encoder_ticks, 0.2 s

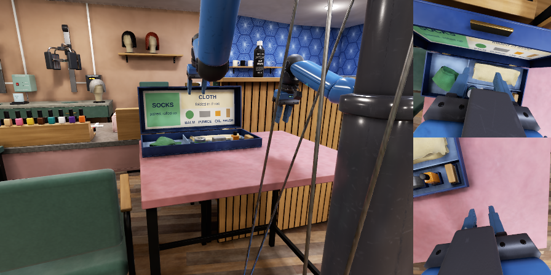R joints -8 -3 116 -2 -99 8, 455 -171 142, 24 0 -97, 0 -100 0, 30. L joints -9 33 83 -4 -91 8, 700 135 251, 43 0 -91, 0 -100 0, 57. Torso joints 767. Base. Camera -390 400 309, 93 -27 -25, -28 -96 0
1959,2014,3373,2026,916,2134,30,1949,2425,2991,2007,1011,2134,57,767,0,0,2048

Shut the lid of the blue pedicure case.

1959,2013,3375,2026,916,2134,30,1954,2504,2949,2010,980,2128,88,767,0,0,2048
